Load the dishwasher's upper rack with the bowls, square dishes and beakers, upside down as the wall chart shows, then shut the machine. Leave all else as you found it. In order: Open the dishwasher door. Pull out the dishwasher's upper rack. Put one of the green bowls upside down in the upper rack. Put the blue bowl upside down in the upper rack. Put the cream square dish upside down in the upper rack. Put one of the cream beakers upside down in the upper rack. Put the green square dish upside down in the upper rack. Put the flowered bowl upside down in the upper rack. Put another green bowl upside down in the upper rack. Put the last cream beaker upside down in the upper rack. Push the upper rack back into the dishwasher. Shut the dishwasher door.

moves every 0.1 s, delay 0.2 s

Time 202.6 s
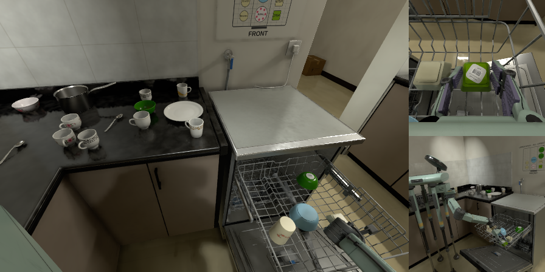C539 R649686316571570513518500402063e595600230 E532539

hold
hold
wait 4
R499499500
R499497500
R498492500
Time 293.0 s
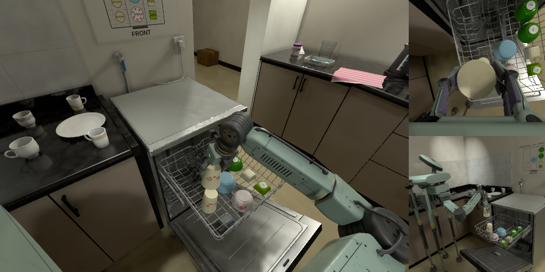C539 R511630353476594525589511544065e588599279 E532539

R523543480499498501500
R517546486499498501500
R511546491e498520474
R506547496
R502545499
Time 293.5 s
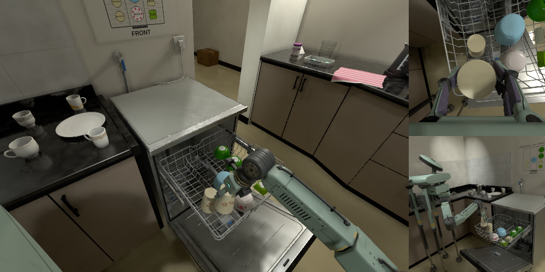C539 R521651344473594522587514547065e590614259 E532539

R500540500
R500534500
R500525499
R500519500
R500513500
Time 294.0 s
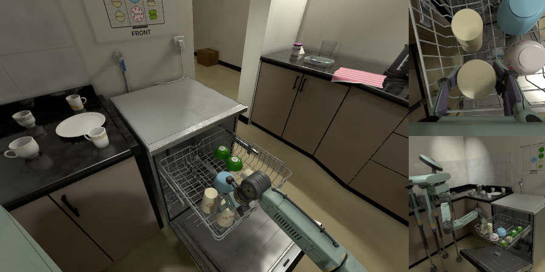C539 R522672344473594522587514547065e587622254 E532539

R500508500
R500504500
R501501500
hold
hold
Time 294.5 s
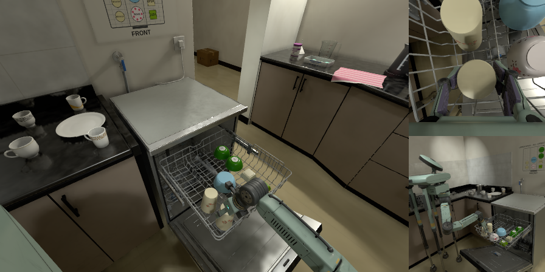C539 R522678344473594522587514546065e586623253 E532539

R500500500500500500514
hold
hold
hold
hold
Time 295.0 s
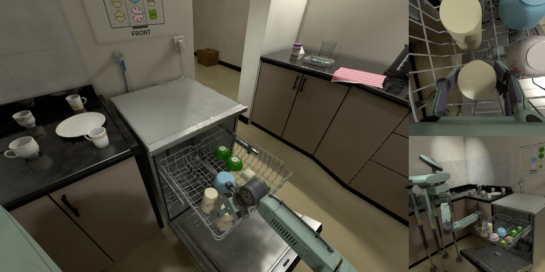C539 R522678344473594522587514546080e586623253 E532539

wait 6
R500499500
R500497500
R501491499
R501485499
R502476498
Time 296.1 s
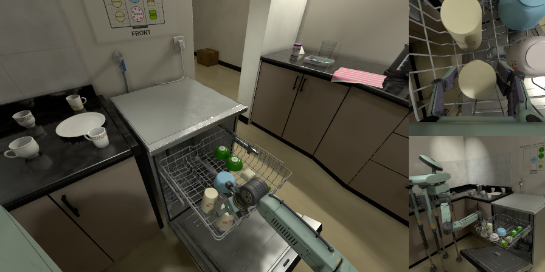C539 R522675343474594522587514546080e586622253 E532539

R502468498
R501460499
R499456501
R498454505502501500500
R497455509504503500521
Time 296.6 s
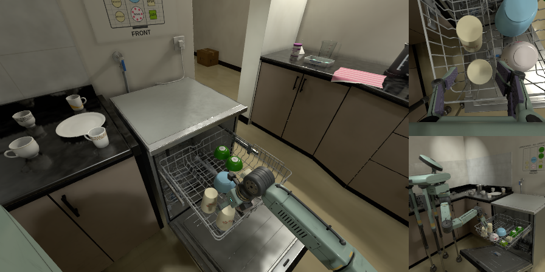C539 R522655343474594523588513546080e590615256 E532539

R498462516508507500500
R498470523513510501500
R498480531518514501500
R498485536521517501500
R498488537522517501500
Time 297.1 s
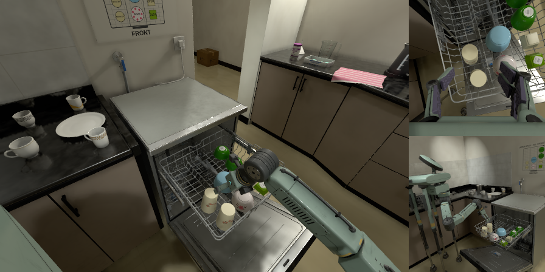C539 R522640353478588543594506535098e590612260 E532539

R498487537523517501500
R498488534521516501500
R498490529518514501500
R498493522514511501500
R499496514510507500500
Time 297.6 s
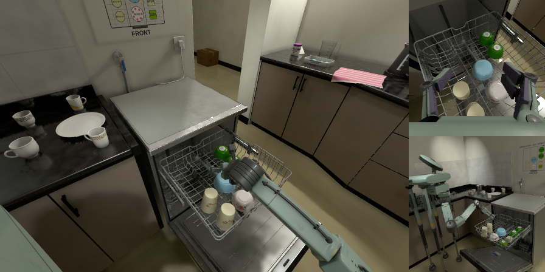C539 R521633372496564577600500505101e584622264 E532539

R499498507505504500500
hold
hold
hold
hold
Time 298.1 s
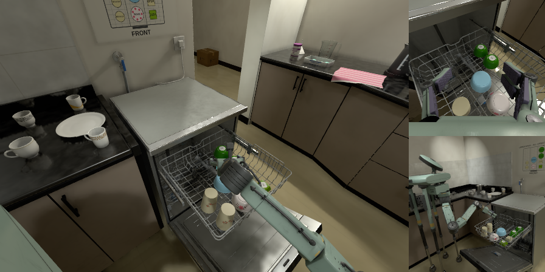C539 R520632374500559581600500500101e582626265 E532539

B500500499
B501500490
B503499473
B505498456
B506498445
B506498443
B506498449
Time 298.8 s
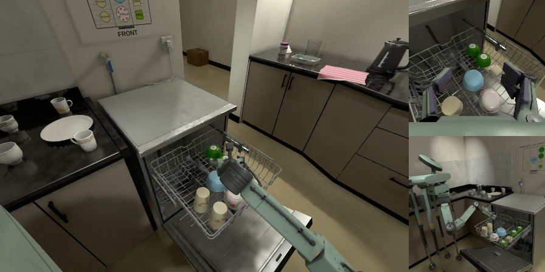C539 R520632374500559581600500500101e583626263 E532539

B505498461
B502499479
hold
hold
hold
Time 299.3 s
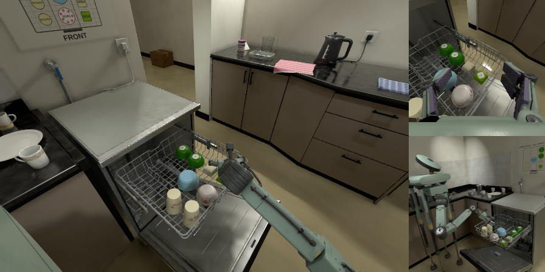C539 R520632374499559581600501501101e581626265 E532539

hold
hold
R501503497499501503460
R503506494497501508460
R505510489495502514460
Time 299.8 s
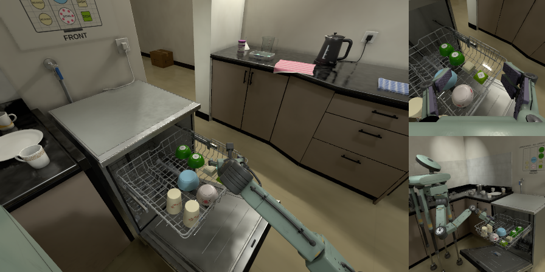C539 R521633374499559580600502500099e582626265 E532539

R507514485493504520460
R508519481491505525464
R509521479490505528500
R510521477490505530500
R510521478490505530500e482522460
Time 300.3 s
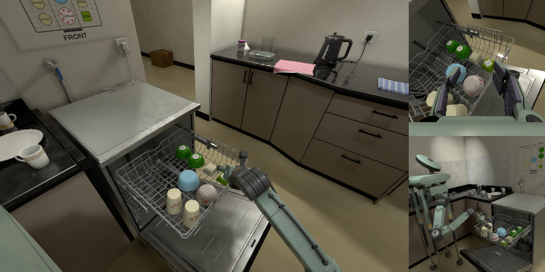C539 R525642364477566572589543489055e578635249 E532539

R511521478490505530500e479521462
R510520478490505529500
R509518480490505527500
R507516482491504523500
R506512487493502517500
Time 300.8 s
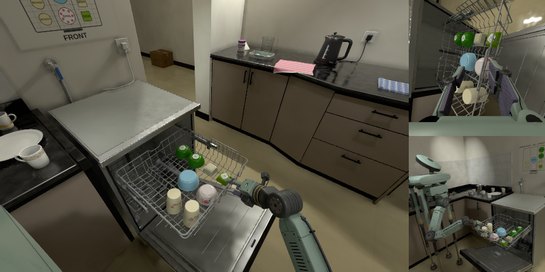C539 R529651354453559565558577473050e568645229 E532539

R504507492496501511500
R501504496
hold
hold
hold
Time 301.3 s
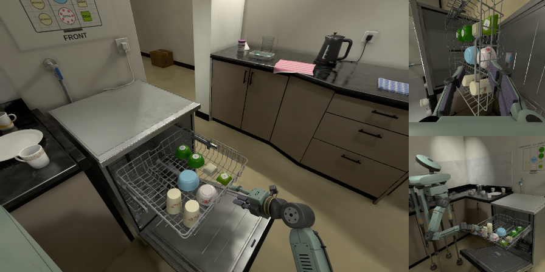C539 R531655350444554563543584466050e564648225 E532539

R498502503
R495505506
R491509510
R488511513
R486513516
R485513516500501500460
